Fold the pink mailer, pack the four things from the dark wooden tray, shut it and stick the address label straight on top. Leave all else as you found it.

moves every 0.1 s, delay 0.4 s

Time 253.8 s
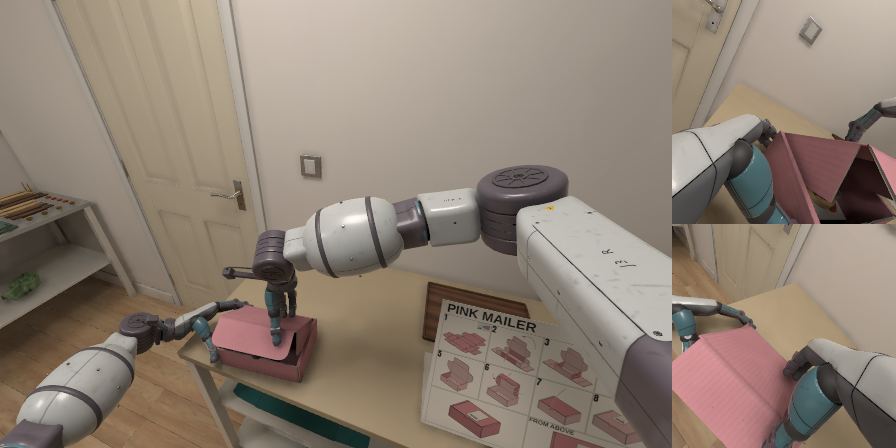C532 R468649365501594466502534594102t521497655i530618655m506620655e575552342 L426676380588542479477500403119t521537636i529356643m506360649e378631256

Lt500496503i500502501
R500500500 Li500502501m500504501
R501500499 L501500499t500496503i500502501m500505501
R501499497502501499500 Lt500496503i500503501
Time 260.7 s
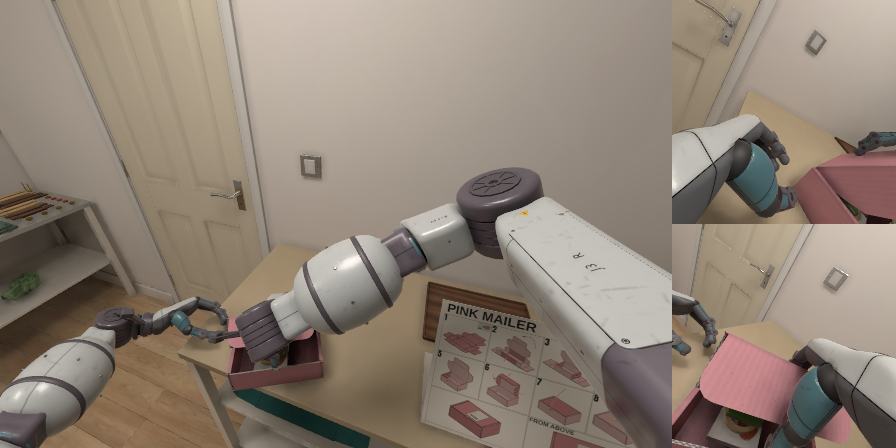C532 R467654362499599515504486599118t522483651i530621655m506624653e569554342 L412672381588542479477500403037t521471653i530413654m506414654e375626259

R501507495501501500500e496503500
R501508495501500500500t496497500
R501507496t497503502
Rt498508502
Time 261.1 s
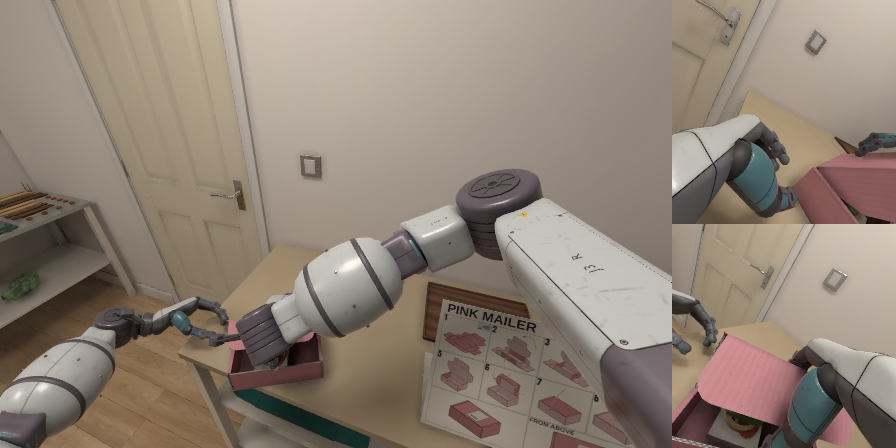C532 R468655361499599516504484599115t528488652i530622654m506625653e569555342 L412672381588542479477500403037t521471653i530413654m506414654e375626259

Rt499508502
Rt501503501
Rt502501500
Rt499491497i500500501m500500501
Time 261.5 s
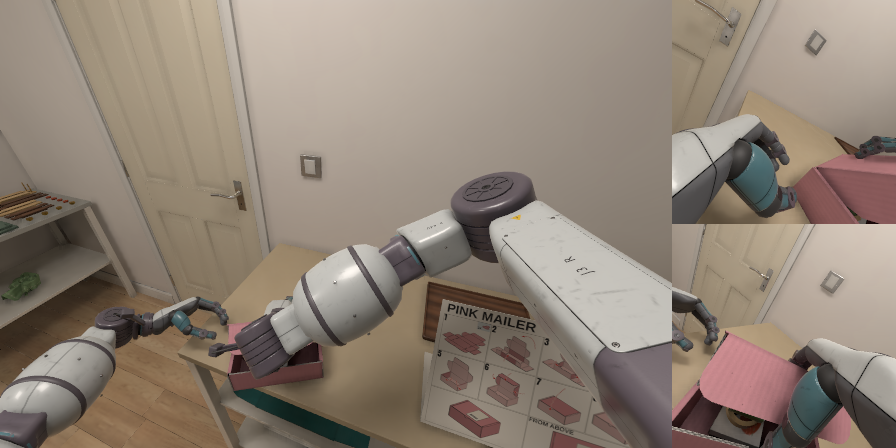C532 R468656360499598519504481598117t523488653i530624654m506628652e567556343 L412672381588542479477500403037t521471653i530413654m506414654e376627260

Rt497480492i500500501m500500501
Rt496480492i500499500m500500499
Rt496482492m500499500
R500501500t495487492i500499500
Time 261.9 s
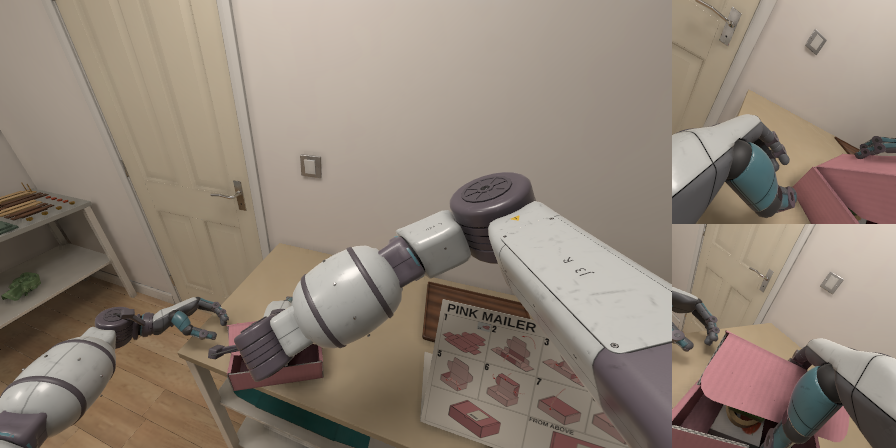C532 R468657360499598520504480598114t524492653i530624654m506627652e567556343 L412672381588542479477500403037t521471653i530413654m506414654e376627260

Rt492490492
Rt493490492i500499500m500499500
Rt500497498
Rt505501502
